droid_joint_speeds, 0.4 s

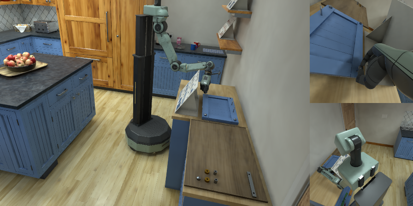R joints -18 24 84 -35 -106 90, 644 65 60, 6 8 -100, 16 -98 -7, 6, tips 22 38 129, 24 71 131, 8 54 76, -13 52 67. Torso joints 728. Base. Camera 1454 -1657 912, -56 67 -48, 75 66 6

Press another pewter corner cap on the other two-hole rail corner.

[0.00, 0.00, -0.04, 0.01, 0.04, 0.02, 1.00, 0.000, 0.000, 0.000, 0.000, 0.000, 0.000, 0.000, 0.000, 0.000, 0.000, 0.000, 0.000, 0.000, 0.000, 0.000, 0.000]
